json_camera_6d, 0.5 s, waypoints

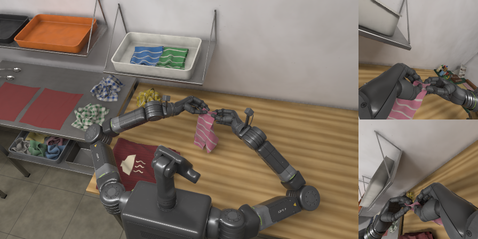R 147 -19 1302, -91 -14 39, 41 -49 77, 0, tips 16 43 121, 21 57 124, 4 58 123, -12 61 122, -28 62 109. L 111 -32 1309, 89 46 1, -38 76 -52, 0, tips 16 -47 121, 21 -60 125, 4 -57 124, -13 -54 122, -28 -56 110. Base. Camera 1293, -10 -62 -78
{"right": {"position": [0.147, -0.019, 1.302], "rotation": [-0.087, -0.864, -0.497, 0.408, -0.486, 0.773], "gripper": 0.000, "thumb": [0.016, 0.043, 0.121], "index": [0.021, 0.057, 0.124], "middle": [0.004, 0.058, 0.123], "ring": [-0.012, 0.061, 0.122], "little": [-0.028, 0.062, 0.109]}, "left": {"position": [0.111, -0.032, 1.309], "rotation": [0.247, -0.460, -0.853, -0.384, 0.762, -0.522], "gripper": 0.000, "thumb": [0.016, -0.047, 0.121], "index": [0.021, -0.060, 0.125], "middle": [0.004, -0.057, 0.124], "ring": [-0.013, -0.054, 0.122], "little": [-0.028, -0.056, 0.110]}, "base": [0.000, 0.000, 0.000]}

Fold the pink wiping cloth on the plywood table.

{"right": {"position": [0.147, -0.019, 1.302], "rotation": [-0.086, -0.863, -0.497, 0.408, -0.486, 0.773], "gripper": 0.006, "thumb": [0.015, 0.039, 0.123], "index": [0.021, 0.057, 0.124], "middle": [0.004, 0.059, 0.125], "ring": [-0.012, 0.054, 0.122], "little": [-0.027, 0.056, 0.109]}, "left": {"position": [0.111, -0.032, 1.309], "rotation": [0.247, -0.459, -0.853, -0.384, 0.762, -0.522], "gripper": 0.000, "thumb": [0.017, -0.057, 0.117], "index": [0.020, -0.049, 0.121], "middle": [0.004, -0.054, 0.122], "ring": [-0.013, -0.054, 0.122], "little": [-0.028, -0.057, 0.110]}, "base": [0.000, 0.000, 0.000]}
